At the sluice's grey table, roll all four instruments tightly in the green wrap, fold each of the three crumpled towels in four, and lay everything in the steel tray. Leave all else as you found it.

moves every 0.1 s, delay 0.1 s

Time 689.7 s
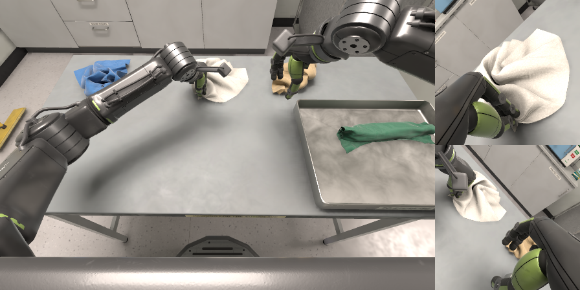C558 R541588346500600500475500597051t515514624i523579625m506579625r490540566l479539560e616553291 L489624379500600503485503401000t511460624i524455624m506451625r490458556l478458551e425585305 E500558

L499499498
L498496498
L498492497
L498489496t507470486i495509496
L496489494
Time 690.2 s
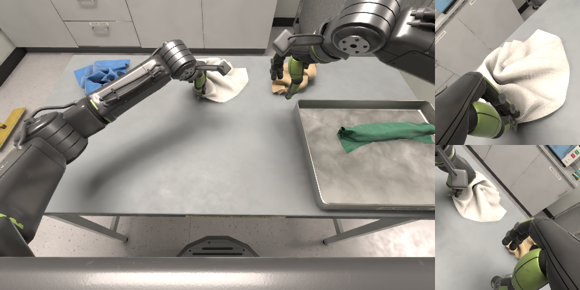C558 R541588346500600499475501597051t515514624i523579625m506579625r490540566l479539560e616553290 L489622377500600503484503401000t511460624i524455624m506450625r490457556l478458551e424585305 E500558

L493490490
L492491487
L490494483
L489495482
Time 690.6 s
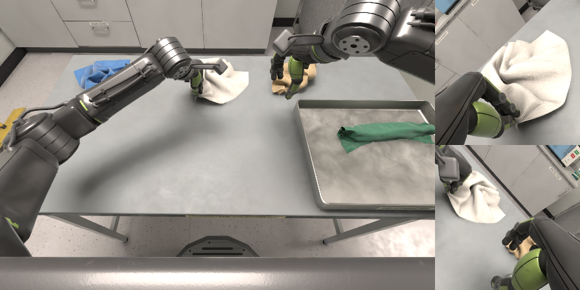C558 R541588346500600500475500597051t515514624i523579625m506579625r490540566l479539560e616553290 L486618373500600503485503401000t511459624i524455624m506450625r490457556l478458551e421584304 E500558

L489495483
L491496484
L493497488
L496497493
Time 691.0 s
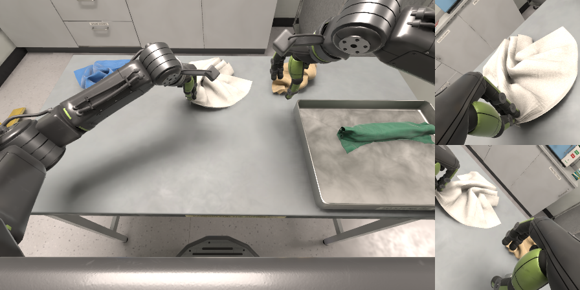C558 R541588346500600500475500597051t515514624i523579625m506579625r490540566l479539560e616553290 L482617366500600503485503401000t512458624i524455624m506450625r490457556l478458551e415585301 E500558

hold
hold
hold
hold
R498500500t500506500i500494500m500495500 L498499497
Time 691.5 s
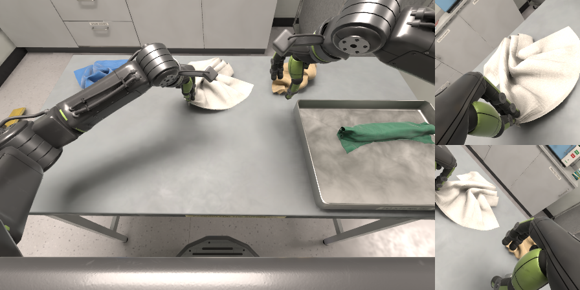C558 R541588346500600500475501597051t515514624i523579625m506579625r490540566l479539560e616553290 L481616365500600503485503401000t512458624i524455624m506450625r490457556l478458551e413585300 E500558

R497502502500499500500t500511500i500490500 L497499494
R496505505500498500500i500495500m500495500 L495500491
R494508507501497500500t500504500i500495500m500495500 L493500488
R492510509501497500500t500502500m500495500 L491500485
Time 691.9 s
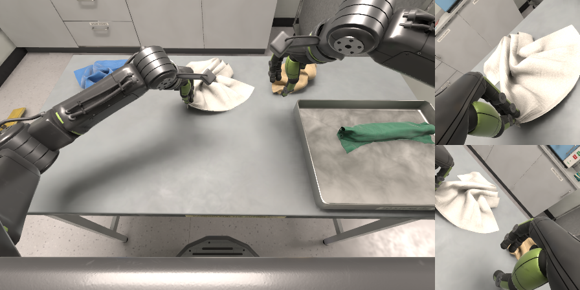C558 R540590348500600499473501596035t515523624i523572625m506574625r490540566l478539560e616554291 L480617363500600503485503401000t512458624i524455624m506450625r490457556l478458551e412585299 E500558

R491511511501497500500t500505499i500496499m500497499l500500499 L490500483e487498492
R491512512501496500500t500499500i500499500m500499500l501500500 L490500482
R492513512501496500500t501507498i500496499m500496499r500500499l500500499 L490500482
R492513512501497500500t500498500i500502500m500501500r500500501l500500501 L490500482
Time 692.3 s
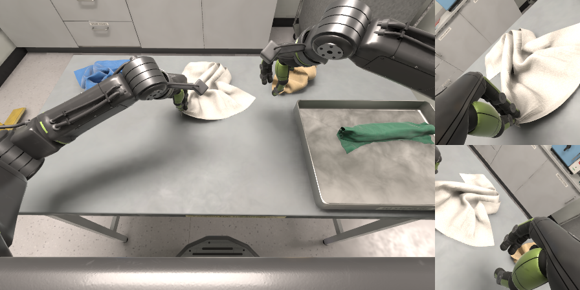C558 R536595353500600501468499595029t515525624i523569625m506570625r490540566l479539559e613556294 L476617356501600503485503401000t512458624i524455624m506450625r490457556l478458551e406585295 E500558

R491512512501496501500i500501500m500500501 L490500482
R491511512501496501500m500501501r500500501 L490500482
R492511511501497500500 L490500483
R493511510501497500500 L491500484
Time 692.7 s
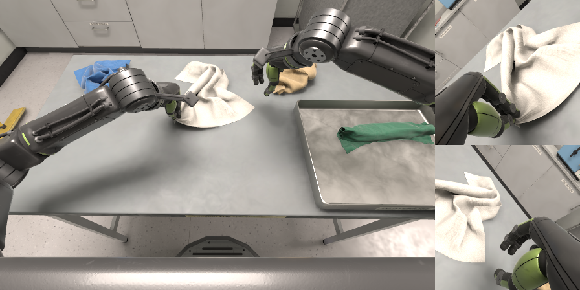C558 R532601359499600501462499593030t515524624i523569625m506570626r490540566l478539560e609560297 L471617348500600503485503401000t512458624i524455624m506450625r490457556l478458551e400586290 E500558

R494509508501497500500 L492500486
R495506505 L495499490
R497503503501499500500 L497499494
R499501501
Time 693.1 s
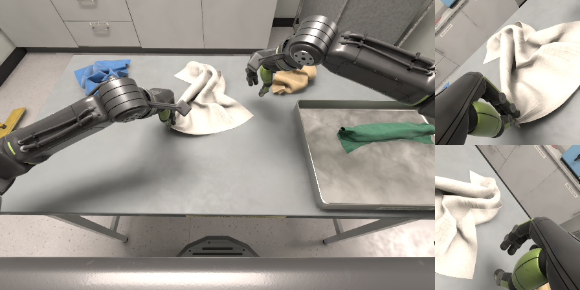C558 R530605362499600502459498591030t515524624i523569625m506570626r490540566l478539560e607562299 L469618343501600503485503401000t512458624i524455624m506450625r490457556l478458551e396586286 E500558

hold
hold
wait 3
L501499499
hold
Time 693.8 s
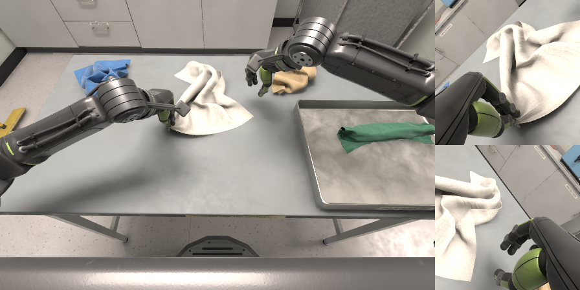C558 R530605362499600503459497591030t515524624i523569625m506570626r490540566l478539560e606562299 L468618343500600503485503401000t512458624i524455624m506450625r490457556l478458551e396586286 E500558

hold
hold
R499501499500499500500
R498503498500498500500
R495507496500496500500
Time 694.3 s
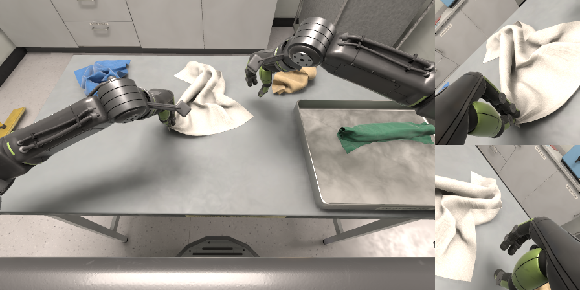C558 R530606362499600502458497591030t515524624i523569625m506570626r490540566l478539560e606562299 L469618343500600503485503401000t512458624i524455624m506450625r490457556l478458551e396586286 E500558

R493510495500494500500
R491513494500492500500
R491515494500492500500
R491516494500492500500
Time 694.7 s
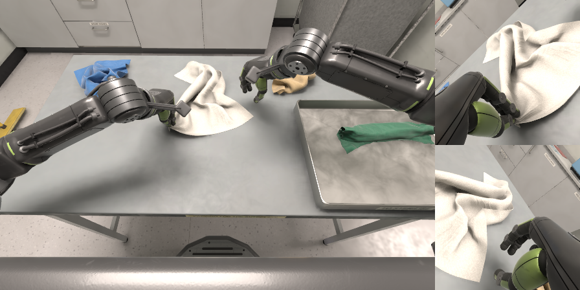C558 R526611360499600502449498586030t515524624i523569625m506570626r490540566l478539560e606565299 L469618343500600503485503401000t512458624i524455624m506450625r490457556l478458551e396586286 E500558

R491516494500492500500e497505501
R492515494500493500500e497505501
R494513495501494500500e498505500
R496511496
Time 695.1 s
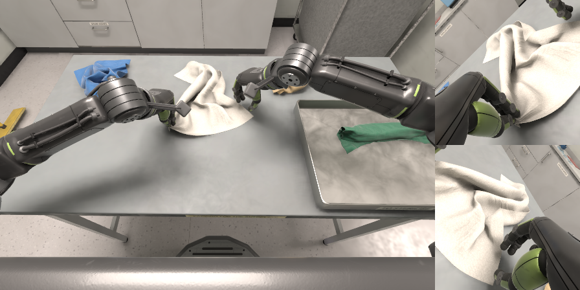C558 R523618358499600502440498580030t515524624i523569625m506570626r490540566l478539560e604567299 L469618343500600503485503401000t512458624i524455624m506450625r490457556l478458551e396586286 E500558

R498508498500499500500
R499507499
R500506499
R500504499
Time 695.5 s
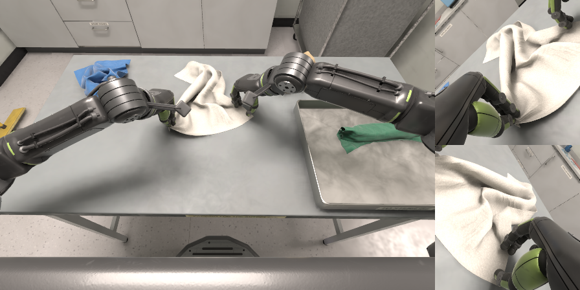C558 R522622358499600502438498579030t515524624i523569625m506570626r490540566l478539560e604569299 L469618343500600503485503401000t512458624i524455624m506450625r490457556l478458551e396586286 E500558

R501502499
R501502499
R500503499
R500502499
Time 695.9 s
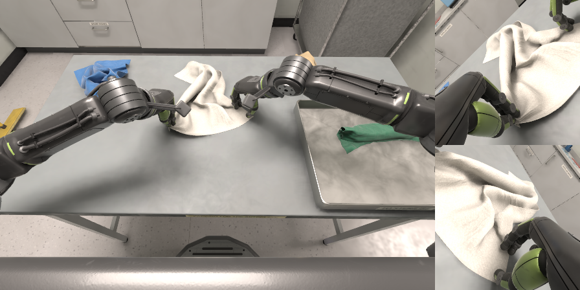C558 R522624358499600502438498579030t515524624i523569625m506570626r490540566l478539560e604570299 L469618343500600503485503401000t512458624i524455624m506450625r490457556l478458551e396586286 E500558

R500501499
hold
Rt500500501
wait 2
Rt500505500i500496501m500494500
Rt500506500
Rt500506500i500495500m500494500
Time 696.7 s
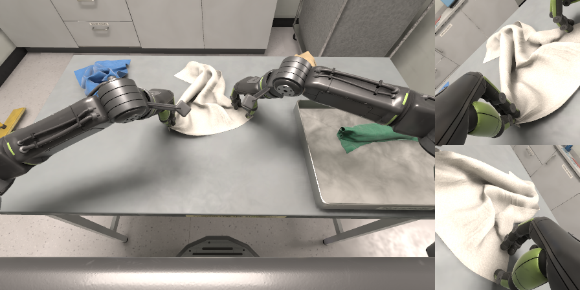C558 R522624358499600502438498579029t515525625i523569625m506568626r490540566l478539560e604570299 L469618343500600503485503401000t512458624i524455624m506450625r490457556l478458551e396586286 E500558

Rt500505500i500493500m500494500
Rt500505500i500493500m500494500
Rt500505500i500494500m500494500
Rt500505500i500493500m500494500
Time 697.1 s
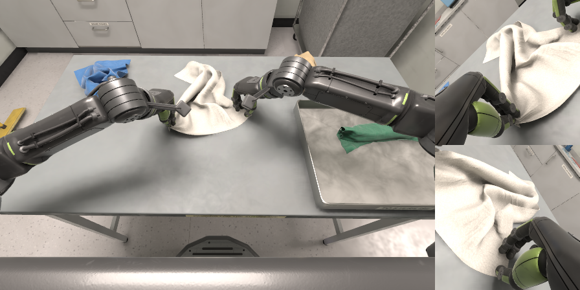C558 R522624358499600502438498579014t515531625i524561626m506560626r490540566l478539560e603571299 L469618343500600503485503401000t512458624i524455624m506450625r490457556l478458551e396586286 E500558

Rt500506500i500493500m500494500
Rt501506499i500493499m500494499
Rt501506500i500492499m500494500
Rt500506500i500494499m500494500
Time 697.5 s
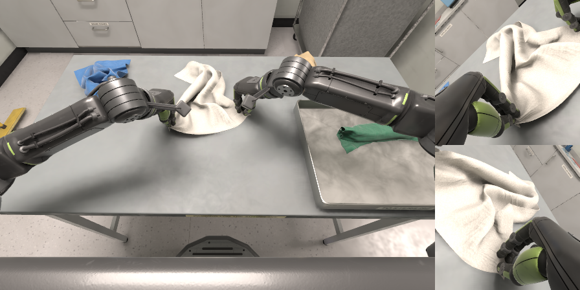C558 R522624358499600502438498579001t515537625i524553626m506553626r490540566l478539560e604571299 L469618343500600503485503401000t512458624i524455624m506450625r490457556l478458551e396586286 E500558

Ri500496499m500495500
Rt500507499
Rm500498499
Rt502514495i498495498m499494496r500500498l501500498
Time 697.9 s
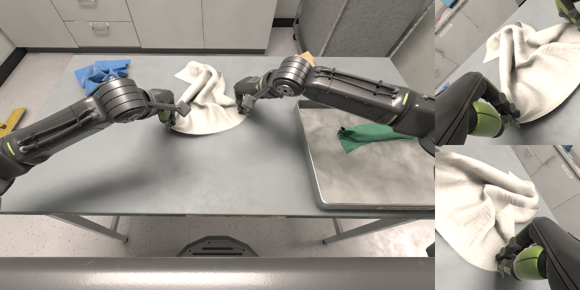C558 R522624358499600502438498579000t514540626i524547625m506548626r490540566l478539560e604571299 L469618343500600503485503401000t512458624i524455624m506450625r490457556l478458551e396586286 E500558

Rt503524490i496490496m498489494r500500497
Rt504531485i495487494m498486491r500500497l501500497
Rr500500497l501500497
Rr500500497
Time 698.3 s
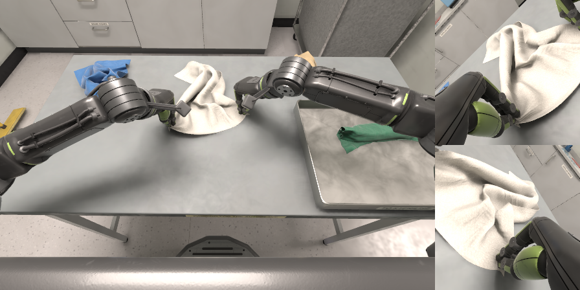C558 R522624358499600502438498579000t515542625i524547625m507547625r490540564l479539557e603571299 L469618343500600503485503401000t512458624i524455624m506450625r490457556l478458551e396586286 E500558

Rr500500497l500500498
Rr500500497l500500498
Rr500500497l500500498
Rl500501498
Rr500501498l500501498
Rl500501498
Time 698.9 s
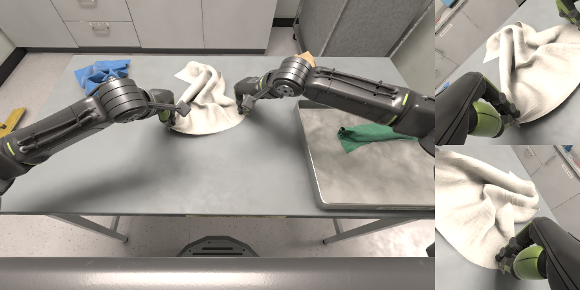C558 R522625358499600502438498579000t515543624i524547625m506547625r491540558l479540553e604571299 L469618343500600503485503401000t512458624i524455624m506450625r490457556l478458551e396586286 E500558

Rr499501498
Rr499501499l500501499
Rl500501499
Rr500502499
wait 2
R500499499
R501497499 L500498499
R501493499500501501500 L500496500
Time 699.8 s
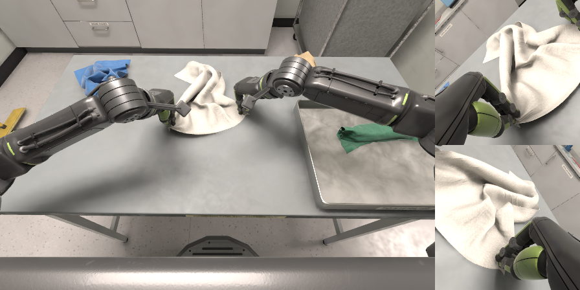C558 R522624358499600502438498579000t515543624i524547625m506547625r490543556l478542551e604571299 L469618343500600503485503401000t512458624i524455624m506450625r490457556l478458551e396586286 E500558

R501489498500503501500 L500494500
R501487496500505500500 L500492500
R502485494500506500500 L499491501
R503482493500509500500t500499500i500501500m500502500 L499489502
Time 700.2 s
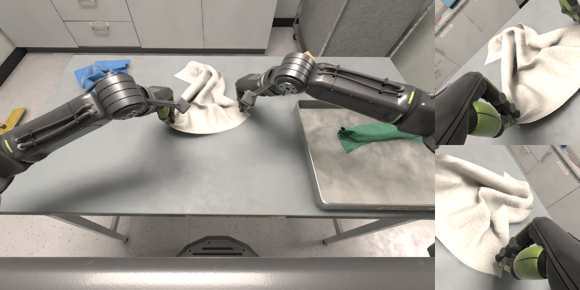C558 R522620357499600502443498582000t515543624i524547625m506546625r490543556l478542551e604569298 L468615344500600503485503401000t512458624i524455624m506450625r490457556l478458551e396585286 E500558

R505481491500511500500t500499500i500504501m500504500r500499504l501499503 L499487503499501501500
R506481488499513499500t500501500r500498506l501498505 L500486504
R507481487499514499500t501514495i498496498m500496497r500499503l501499503 L499485505499501500500
R507481487499515500500t501515495i498494498r500501497l500501498 L499485504
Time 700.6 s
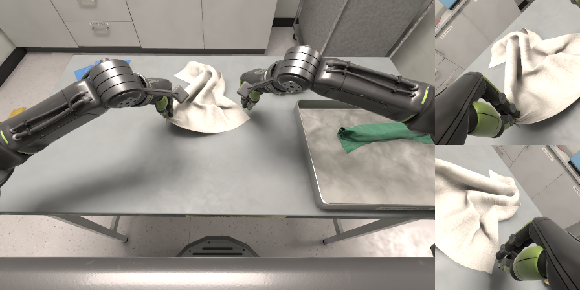C558 R525612353499600502458498591000t515542625i524551626m506550625r490541561l479540555e606567298 L468610345500600501484501401000t512458624i524455624m506450625r490457556l478458551e397583289 E500558

R507482488499514500500t500506498i499497499m500497499r500500497l500500498 L499486504499501500500
R505483489499512499500t500502499i499498499m499499499r500501498l500501498 L500487503
R505486490499511499500t500501499i499499499m499500500r500500502l500499502e497492504 L499488503500501500500
R503489493499508500500r500500504l500499503e499492503 L499491502
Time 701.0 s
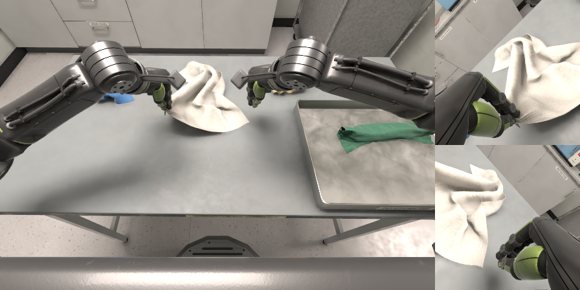C558 R527605348500600501477499597000t515543624i524551625m506550625r490542558l479541552e606565298 L468605347500600500482500402000t512458624i524455624m506450625r490457556l478458551e397580291 E500558

R502493495499505500500t500504498i499498499m500499499 L499495501e500494503
Rr500500501 L500497500
hold
Rm500499500
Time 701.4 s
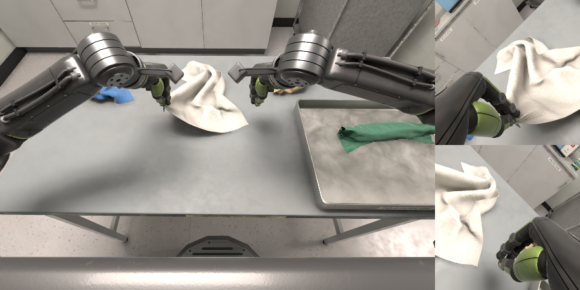C558 R528603347500600500484500599000t515543624i524551625m506551625r490541561l478540556e606562299 L467603348500600500482500402000t512458624i524455624m506450625r490457556l478458551e397578292 E500558

Rt501504499l501501499
hold
R499500499t500497500i501503501m500505501r500500501l500500501
R498502500501499500500t500484501i502514502m500517502r500499503
R497505501501497500500t500474501i501523501m500521501r500499505l500500503
R495507502500496500500t500477500i501522499m500521499r500499503l500500502
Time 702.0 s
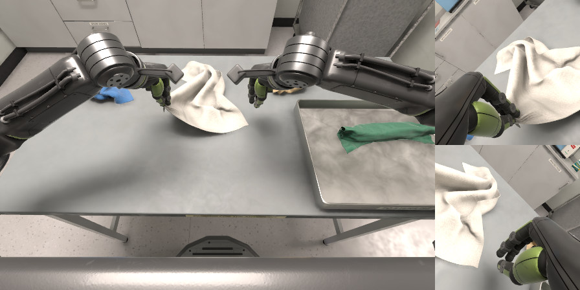C558 R528604347500600500483500598010t515535624i525559627m506561626r490541563l478540556e606563299 L467603348500600500482500402000t512458624i524455624m506450625r490457556l478458551e397578292 E500558

R493509503500496500500i499514499m500513499r500500502
R493511504501495500500m500506499l500500501
R492512504501495500500t500499500
R492512504501495500500l500500501
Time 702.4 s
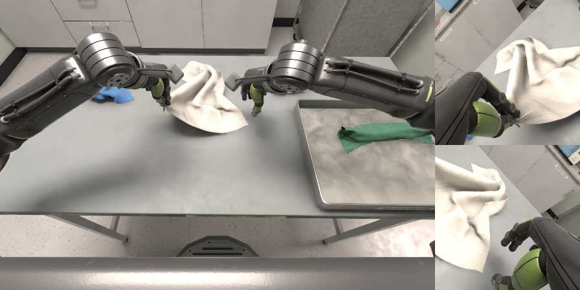C558 R525608349500600501476499597045t515517624i524577626m506577625r490541566l478540558e605565300 L467603348500600500482500402000t512458624i524455624m506450625r490457556l478458551e397578292 E500558

R492511504501494501500
R492511504501494501500l501499501
R492512503501495500500
R492511504501495500500
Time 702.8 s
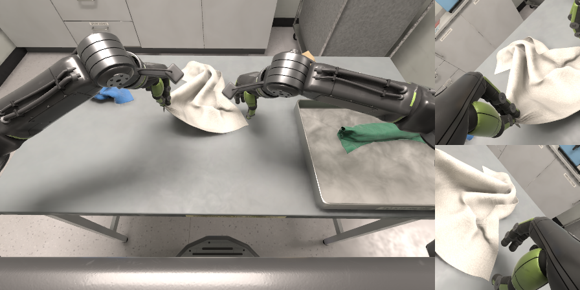C558 R521613351499600501468498595045t515517624i524577626m506577625r490541566l478540559e603568300 L467603348500600500482500402000t512458624i524455624m506450625r490457556l478458551e397578292 E500558

R493511503501495500500
R494511503501496500500
R496510502
R498509501500499501500
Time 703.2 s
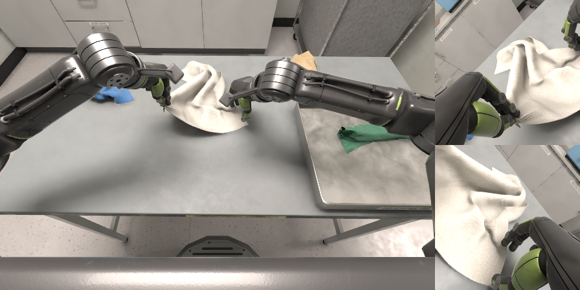C558 R518619353500600503461497592045t515517624i524577626m506577625r490541566l479539559e601570301 L467603348500600500482500402000t512458624i524455624m506450625r490457556l478458551e397578292 E500558

R499507499500499501500
R500506499
R501504499
R500502499
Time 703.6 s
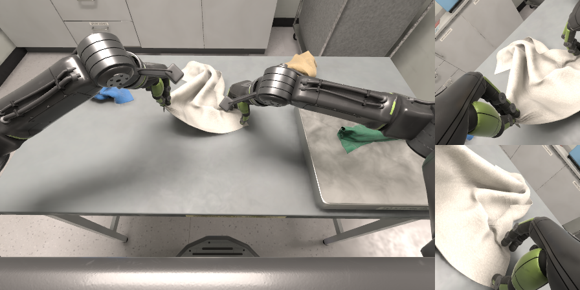C558 R518623353499600502461497592045t515517624i524577626m506577625r490541566l479539559e600572300 L467603348500600500482500402000t512458624i524455624m506450625r490457556l478458551e397578292 E500558

R500502499
R500503499
R500503499
R500503499
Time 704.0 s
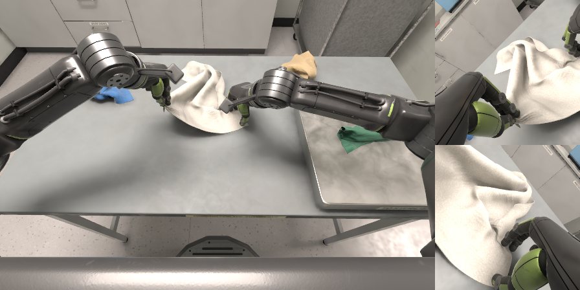C558 R517624353499600503461497592045t515517624i524577626m506577625r490541566l479539559e600573300 L467603348500600500482500402000t512458624i524455624m506450625r490457556l478458551e397578292 E500558

hold
hold
Rt500505500i499494499m500496500
Ri499493499
Rm500495500
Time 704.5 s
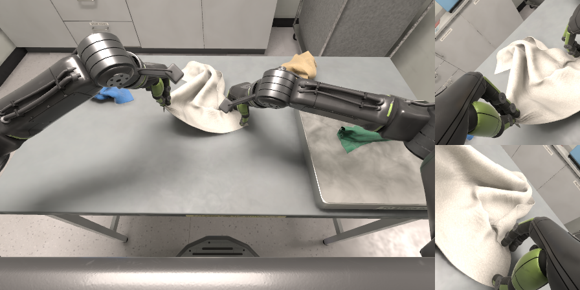C558 R517624353499600502461497592044t515517624i524576626m506576625r490541566l479539559e600574301 L467603348500600500482500402000t512458624i524455624m506450625r490457556l478458551e397578292 E500558

Rt501504500i500496500m500495500
Rt501504500i500496500
Rt501504500m500496500
Rt500505500i500496500m500496500
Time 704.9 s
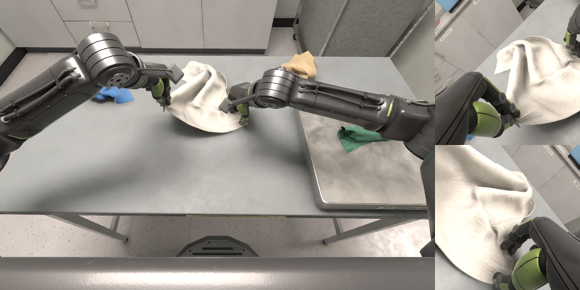C558 R517624353499600502461497592034t515520624i523569625m506570625r490541566l479539559e600574301 L467603348500600500482500402000t512458624i524455624m506450625r490457556l478458551e397578292 E500558

Ri500496500m500496500
Rt500505500i500496500m500496500
Rt501505500i500496500m500496500
Rt501505500i500496500m500496500
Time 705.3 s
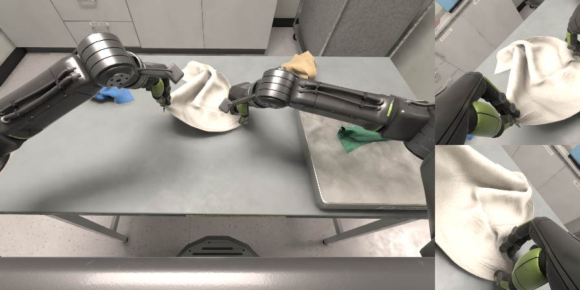C558 R517624353499600502461497592026t514524624i523564625m506565625r490541566l479539559e600573301 L467603348500600500482500402000t512458624i524455624m506450625r490457556l478458551e397578292 E500558

Rt501505500i500496500m500495500
Rt500505500i500496500m500495500
Rt500505500i500496500m500495500
Rt500505500i500495500m500495500
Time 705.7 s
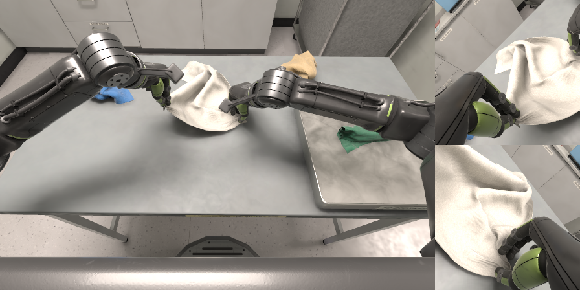C558 R517624353499600502461497592017t515528624i523560625m506560625r490541566l479539559e600574301 L467603348500600500482500402000t512458624i524455624m506450625r490457556l478458551e397578292 E500558

Rt500505500i500495500m500495500
Rt500505500i500495500m500495500
Rt500505500i500495500m500495500
Rt500506500i500494500m500495500
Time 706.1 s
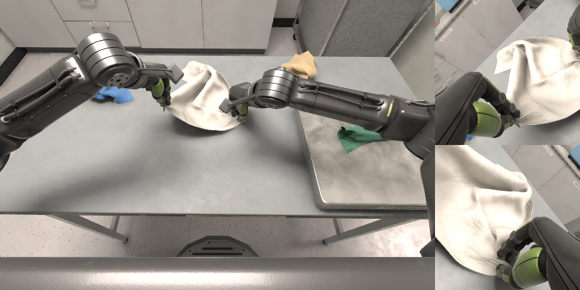C558 R517624353499600502461497592006t515533625i524555626m506554625r490541566l479539559e600574301 L467603348500600500482500402000t512458624i524455624m506450625r490457556l478458551e397578292 E500558

Rt500507500i500494499m500494500
Rt501508498i499496498m500496498
Rt502520493i497490496m499491495r500500498l500500498
Rt503531488i495486494m498486492r500500497
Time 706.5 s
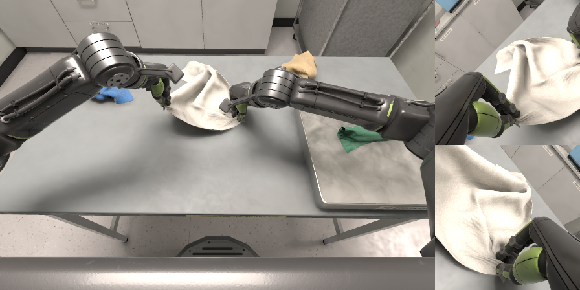C558 R517624353499600503461497592002t515534626i524550626m506551627r490541566l479539559e600573301 L467603348500600500482500402000t512458624i524455624m506450625r490457556l478458551e397578292 E500558

Rt504534485i496486493m498485491l501500497
Rm498485492r500500497
Ri499487494r500500497l501500497
hold
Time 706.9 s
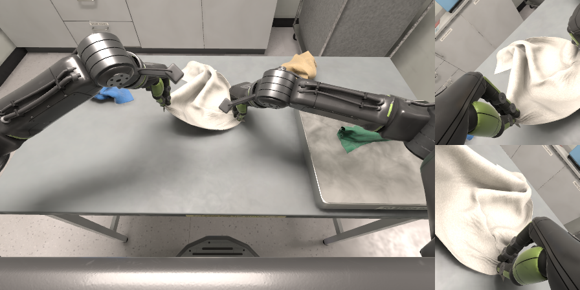C558 R517624353499600503461497592000t514536625i520548625m507549625r491540563l479539557e600574301 L467603348500600500482500402000t512458624i524455624m506450625r490457556l478458551e397578292 E500558

Rr499500497l500500498
Rl500500498
Rr500501497
Ri495488494l500501498
Rr500501498
Rr499501498
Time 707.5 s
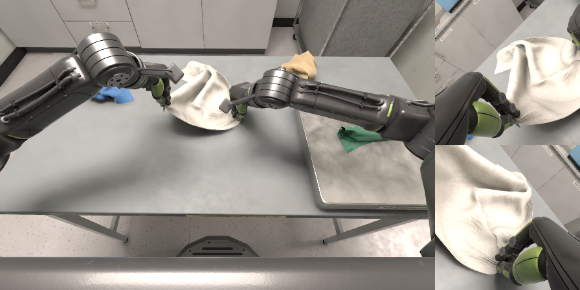C558 R517624353499600503461497592000t515537625i524547625m506549625r491541558l479540552e600574301 L467603348500600500482500402000t512458624i524455624m506450625r490457556l478458551e397578292 E500558

Rl500501499
Rr500501499
Rr500502499l500501499
hold
Rl500501500
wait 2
R501499499
R500496499e500494502
R499493499
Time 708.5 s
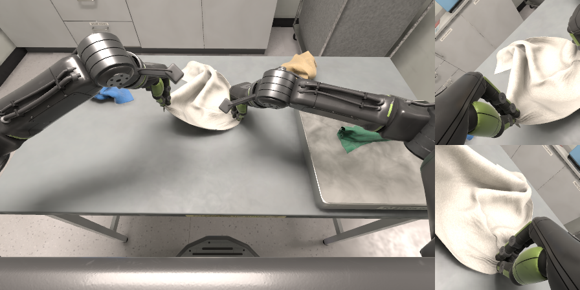C558 R517624353499600503461497592000t516537625i524547625m506549625r490543556l478542551e600573301 L467603348500600500482500402000t512458624i524455624m506450625r490457556l478458551e397578292 E500558

R499490499
R499490499
R499490499
R499490499
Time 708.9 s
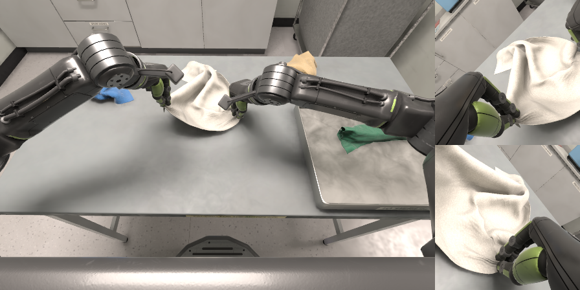C558 R517621353499600502461497592000t516537625i524547625m506549626r490543556l478542551e600571301 L468603348500600500482500402000t512458624i524455624m506450625r490457556l478458551e397578292 E500558

R499491499
hold
R500497499
hold
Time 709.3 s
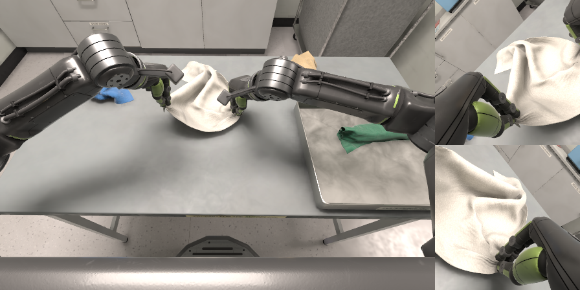C558 R516618353499600502461497592000t516537625i524547625m506549626r490543556l478542551e599570302 L467603348500600500482500402000t512458624i524455624m506450625r490457556l478458551e397578292 E500558

hold
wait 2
R501497498 L501498499
R502494498500501500500 L501497499
R504489497500502500500 L500495499
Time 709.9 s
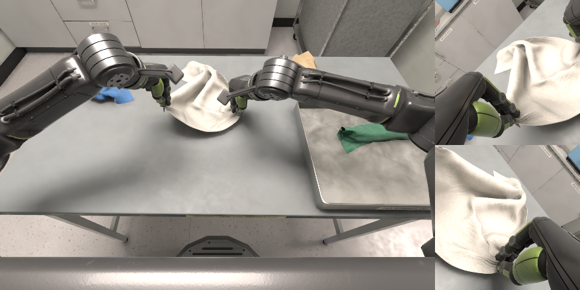C558 R517618353499600502461497592000t516537625i524547625m506549626r490543556l478542551e600570302 L468603348500600500482500402000t512458624i524455624m506450625r490457556l478458551e397578292 E500558

R506486495499504500500 L500494499
R506483494499505500500 L500492499500499500500
R507480494499504499500 L501491499
R508478494500505499500 L500491499500499501500
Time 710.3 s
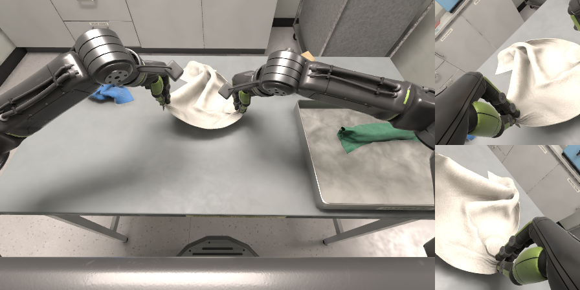C558 R519612351499600502465498594000t516537625i524547625m506548626r490543556l478542551e601567301 L468601348500600500482500402000t512458624i524455624m506450625r490457556l478458551e397577292 E500558

R508479493499505500500 L500492499
R508478494499505500500 L500491499500499500500
R507477494499505500500 L500489498
R506475493500505500500 L500485497500499500500
